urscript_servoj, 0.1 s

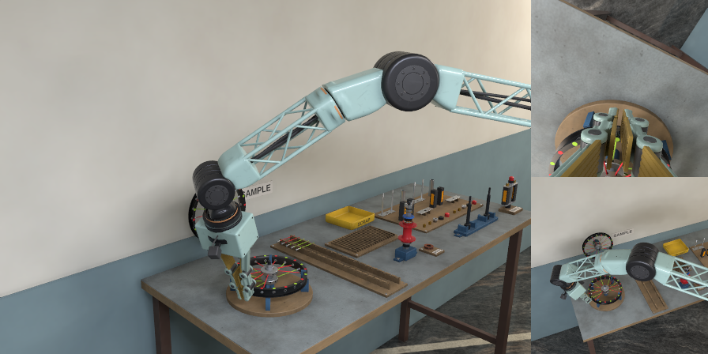R joints -12 73 51 -18 70 -47, 1011 106 75, -14 -33 -93, 92 -39 0, 6. Torso joints 260. Base. Camera 802 1319 733, 12 -95 -28, -99 -12 0
servoj([-0.2091, 1.2753, 0.8839, -0.3227, 1.2150, -0.8155])
rq_move(247)
set_torso([0.260])
set_base([0.000, 0.000, 0.0000])

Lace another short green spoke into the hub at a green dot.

servoj([-0.2056, 1.2732, 0.8922, -0.3259, 1.2111, -0.8159])
rq_move(255)
set_base([0.000, 0.000, -0.0002])
